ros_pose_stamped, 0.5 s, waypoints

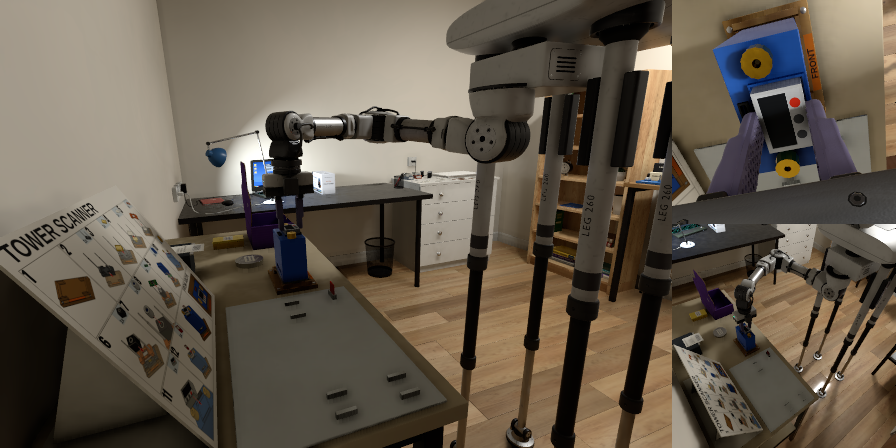R 683 -174 963, 0 0 -100, -100 4 0, 33. Base. Camera 862 607 1160, -34 -91 -24, -93 36 -3
pose: {position: {x: 0.6825, y: -0.1742, z: 0.9631}, orientation: {x: -0.692, y: 0.721, z: 0.000, w: 0.003}}
gripper: {position: 0.0328}
base: {forward: 0.0000, left: 0.0000, turn_left: 0.000}

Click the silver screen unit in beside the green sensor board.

pose: {position: {x: 0.6826, y: -0.1741, z: 0.9672}, orientation: {x: -0.692, y: 0.722, z: 0.001, w: 0.002}}
gripper: {position: 0.0000}
base: {forward: -0.0001, left: 0.0001, turn_left: 0.000}
